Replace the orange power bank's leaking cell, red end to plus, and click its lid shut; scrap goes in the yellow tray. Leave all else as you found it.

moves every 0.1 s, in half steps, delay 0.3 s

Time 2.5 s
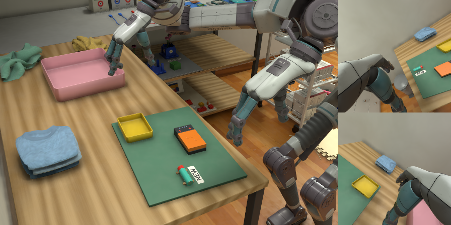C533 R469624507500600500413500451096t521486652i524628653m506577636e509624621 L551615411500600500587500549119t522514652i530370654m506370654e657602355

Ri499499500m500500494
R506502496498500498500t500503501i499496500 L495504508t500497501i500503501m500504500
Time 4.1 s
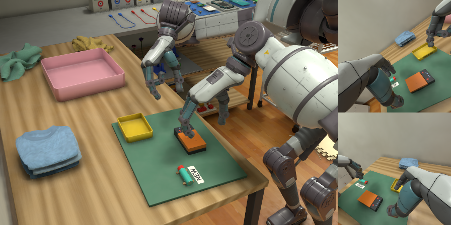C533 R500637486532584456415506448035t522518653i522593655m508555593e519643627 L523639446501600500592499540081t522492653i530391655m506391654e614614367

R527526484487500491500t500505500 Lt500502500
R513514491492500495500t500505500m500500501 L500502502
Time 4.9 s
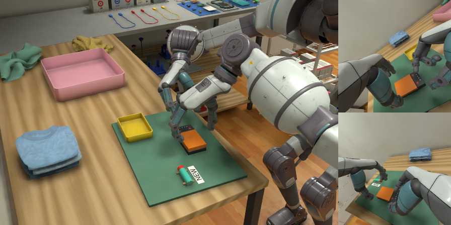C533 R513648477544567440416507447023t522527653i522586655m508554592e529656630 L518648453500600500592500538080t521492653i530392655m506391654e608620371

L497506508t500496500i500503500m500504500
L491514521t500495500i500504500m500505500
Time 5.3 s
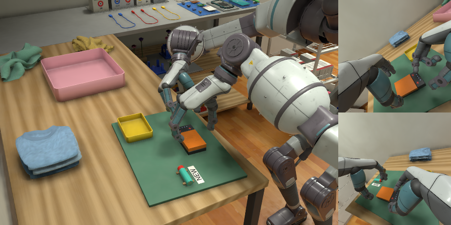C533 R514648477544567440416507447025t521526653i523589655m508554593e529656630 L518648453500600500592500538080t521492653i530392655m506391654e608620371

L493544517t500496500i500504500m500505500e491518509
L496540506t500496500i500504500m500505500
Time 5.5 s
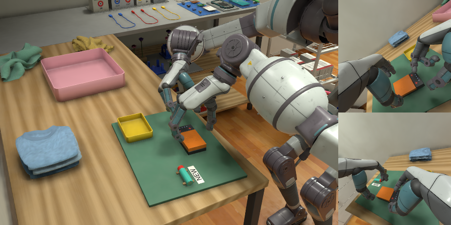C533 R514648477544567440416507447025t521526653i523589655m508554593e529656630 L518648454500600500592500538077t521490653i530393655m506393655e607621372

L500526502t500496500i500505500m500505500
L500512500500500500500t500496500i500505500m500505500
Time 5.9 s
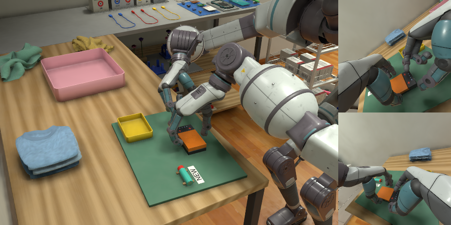C533 R513648477544567440416507447025t521526653i523589655m508554593e529656630 L516656459500600500592500538066t521485653i530398655m506400655e604624374

Lt500501500i500505500m500501500
Li500506500
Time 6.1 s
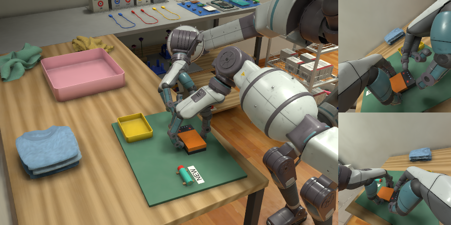C533 R514648477544567440416507447025t521526653i523589655m508554593e529656630 L516659459500600500592500538060t521482653i530402655m506403655e605625374

Lt501490499i500507499m500504499
Lt502469494i500518496m500511497
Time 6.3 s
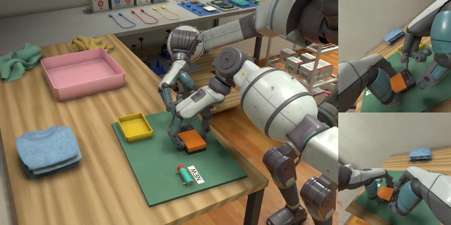C533 R514648477544567440416507447025t521526653i523589655m508554593e529656630 L516659459500600500592500538056t521481653i530404655m506405655e605625374

Lt504451486i500528492m500516495
R504504494t500503500i500497500 Lt505449483i500531491m500517495
R507514485t500505500i500496500 Lt505448483i500533490m500519495
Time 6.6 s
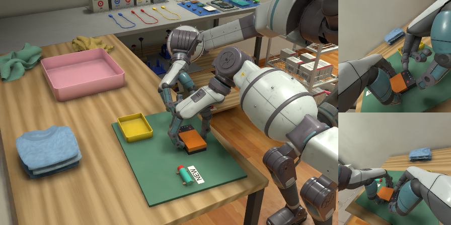C533 R513648477544567440416507447025t521526653i523589655m508554593e529656630 L516659459500600500592500538055t521482653i530407655m506406655e605625374

R509524481i500496500
R509532481t500501500i500499500
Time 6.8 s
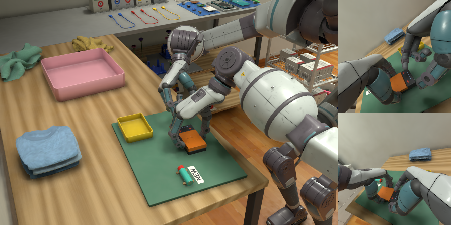C533 R514648477544567440416507447025t521526653i523589655m508554593e529656630 L516659459500600500592500538052t521480653i530408655m506407654e605625374

R505536488t500504499i500495499m500500498 Lt505449482
R504538494t500501500i500499500m500500501
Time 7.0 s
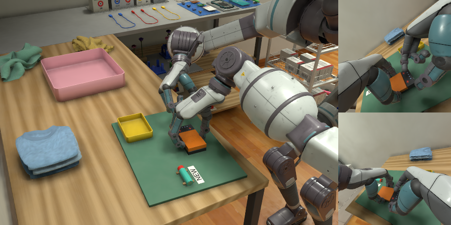C533 R514649476544567440416507446021t521529653i523587655m508554593e529658629 L516659459500600500592500538051t521479653i530408655m506407654e605625374

R500534498t500502500i500497500m500500499
R502540500t500506499i500495499m500500497
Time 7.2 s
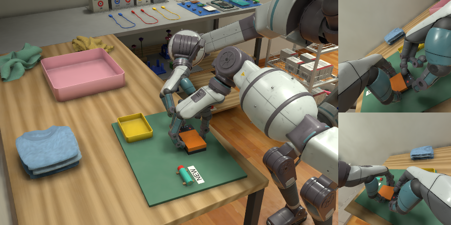C533 R515652474544567440416507447018t521531653i523585655m508554593e530660627 L516659459500600500592500538051t521479653i531408655m506407655e605625374

R504542500t501510498i500492498 L498494498
Rm500500496 L498484498
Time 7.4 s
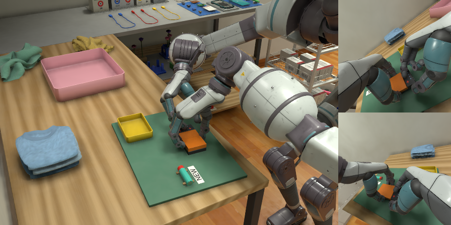C533 R515655473543566439416506447015t522533652i524583654m508554592e531661627 L516659459500600500592500538051t521479653i531408655m506407655e605625374

Ri498493499m500500496 L498474498
Rt499491502i497505502m500500504 L500470496
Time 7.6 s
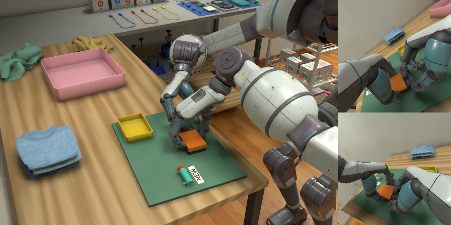C533 R515656473542566438415504447013t522533653i526581654m508554591e532662628 L516659459500600500592500538051t521479653i531408655m506407655e605625374

Ri496506502 L503480490500504500500
Ri495508503 L509488479500512498500
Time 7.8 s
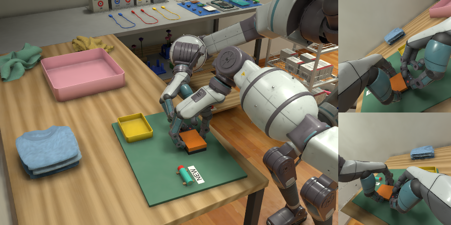C533 R514656473542565437415503447006t522540651i527579653m508554589e532662628 L516658459500600500592500538051t521479653i531408655m506407655e605625374

Ri494508503 L516496465500520498500
L523500452500528500500e577488458
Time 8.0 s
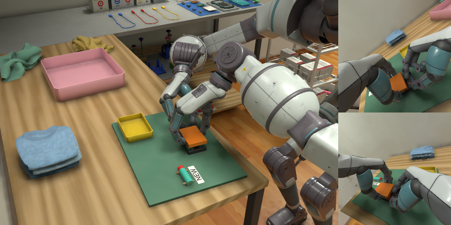C533 R514656473542565437415503447006t522540651i527579653m508554588e532662629 L516654459499600500592501538051t521479653i531408655m506407655e604624374

Ri493508502 L528502442502532500500e597488453
Ri493509501e501512488 L530502438502536500500e603490455
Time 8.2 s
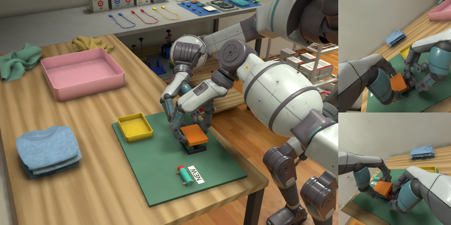C533 R515656473542565437415502447014t521533653i527581654m508554592e533662629 L518653457500600499594500535051t521479653i531408655m506407655e607623373

Ri492509501 L528508440502534500500e598496463
Ri492510501 L524516448502530500500e586498472
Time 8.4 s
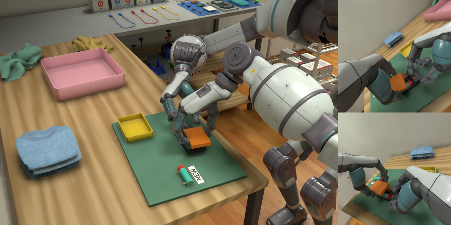C533 R515656473542565436415502447015t521532653i526581655m508554593e533662629 L520652453500600499597500526051t521479653i531408655m506407655e614622369

Ri492510501 L515516461502522500500
Ri491510500 L508514473500514500500
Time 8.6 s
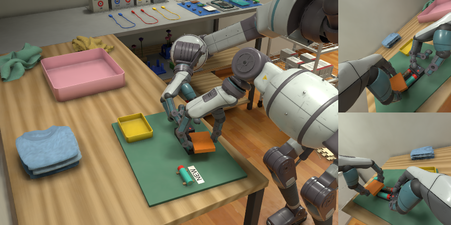C533 R515655473541565436415502447016t521532653i525581655m508554593e533662629 L524652447500600499599500514051t521479653i531408655m506407655e624621364

Ri491511500 L501510486
hold
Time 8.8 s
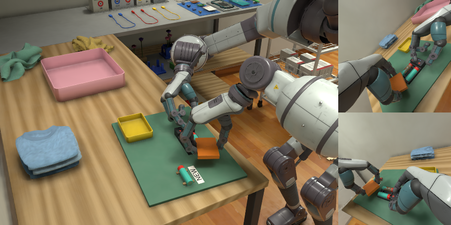C533 R515655473541565436415502447016t521531653i524582655m508554593e533663629 L527653441500600500600500503051t521479653i531408655m506407655e633620361

Ri491511501 L496504498502500498500
hold
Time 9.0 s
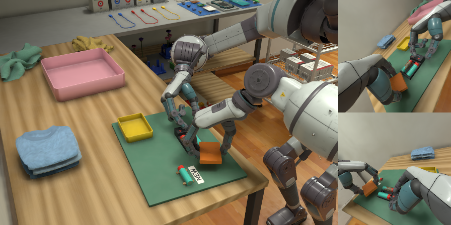C533 R515655473541565436415502447016t521531653i524582655m508554593e533663629 L528654439499600500600501497051t521479653i531408655m506407655e638620360

Ri491512501
L494504498500500500500
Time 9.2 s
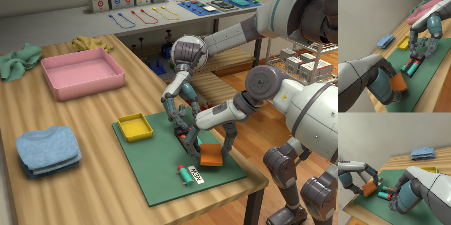C533 R515655473542565436416501446016t521531653i523582654m508554593e533663629 L528655438499600499600501496051t521479653i531408655m506407655e639620359

Ri491512501
Ri491513501
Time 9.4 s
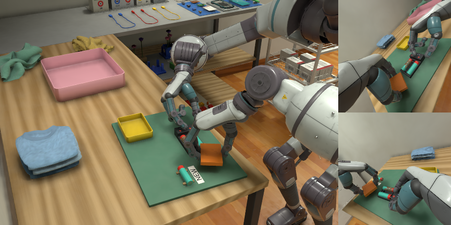C533 R515655473542565436416501446017t521531653i523583654m508554593e533663628 L528655438500600500600500496051t521479653i531408655m506407655e639620359

L488508497
L476516496498500500500
Ri491513502 L468520500
Ri490514502 L467518508498500500500
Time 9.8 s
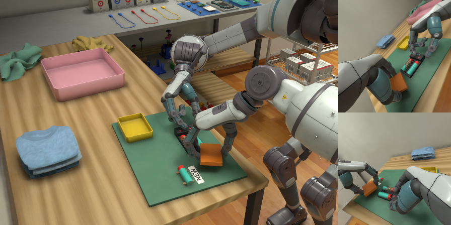C533 R515655473542565436416501446017t521531653i523583654m508554593e533663629 L528655438500600500600500496051t521479653i531408655m506407655e639620360

L473512512498500500500
L483508513
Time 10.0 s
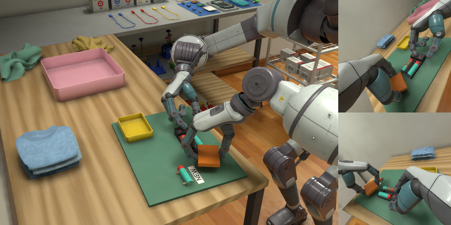C533 R515655473542565437416501446017t521531653i523583654m508554593e533663629 L526656438499600499600501496051t521479653i531408655m506407655e637621360

L489504511
Ri490515500 L489502513
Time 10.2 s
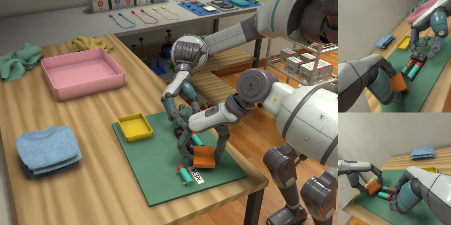C533 R515655473542565436416501446016t521531653i523582655m508554593e533663629 L523658439499600499600501496051t521479653i531408655m506407655e634622361

L489498513t507449483i499533490m501520494
Ri490516499 L491492511
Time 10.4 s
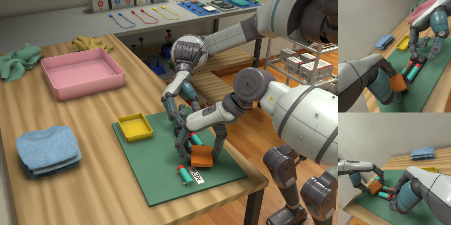C533 R515655473541565436416501446017t521531653i523583656m508554593e533663629 L522658440499600498600501496051t521479653i530408655m506407655e632623362

L493484511t510448482
Ri490517500 L493476511e492482499
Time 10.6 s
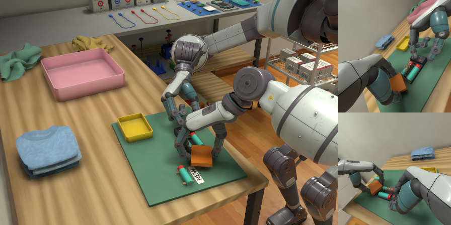C533 R515655473541565436416501446016t521531653i523582655m508554593e533662629 L522658441499600498600501497051t519479653i530409655m505407655e631623362

L491470515
L487468521
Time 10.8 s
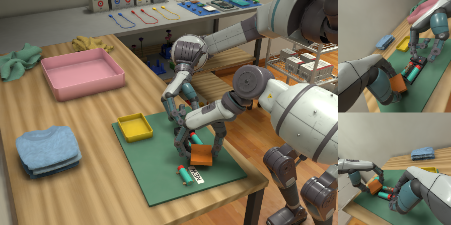C533 R515655473541565436416501447017t521531653i523583655m508554593e533662629 L522656441499600498600501497051t519480653i530409655m506408655e630623362

R500536496 L486472525
R498522498i490516500 L486478527
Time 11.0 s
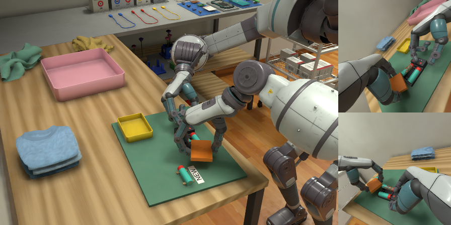C533 R515655473541565437416501446017t521531653i523584654m508554593e533663629 L522653442499600498600501497051t521480653i530409655m506408655e630621362

R498506496510502493500i490515500 L490488523
R495490492508506493500 L495496512
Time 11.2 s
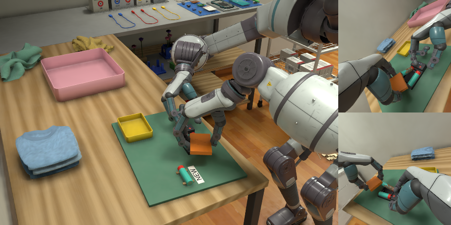C533 R516655473541565436416501446017t521531653i523584654m508554593e533663629 L521650443499600498600501496051t522480653i530409655m506408655e627619362

R487482481504514498500 L498500506
R478478465500520504500i494501499
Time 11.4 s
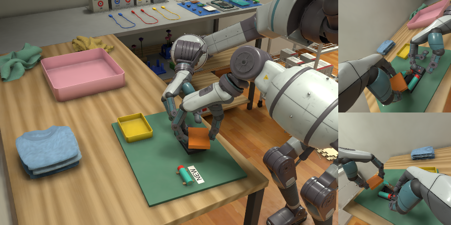C533 R516655473542566437416503446019t521531653i522587655m508554593e532662628 L520646447499600498600501496051t523480653i530409655m506408655e624618363

R477484458499522508500i500488499
R481494455496520506500i502485499
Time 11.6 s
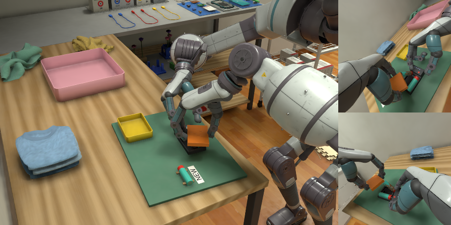C533 R515653472541566437414505449025t521531653i520599656m508554593e531662627 L519646448499600498600501496051t523480653i530409655m506408655e623618364

R491506461498514504500i502487499
R502514470
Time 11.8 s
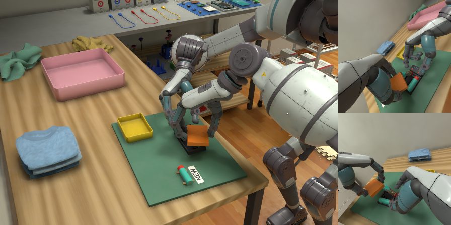C533 R512651468535567434411503455025t521531653i520600656m508554593e530664622 L519646448499600498600501496051t523480653i530409655m506408655e623617364

R505514482500502502500
R503508492
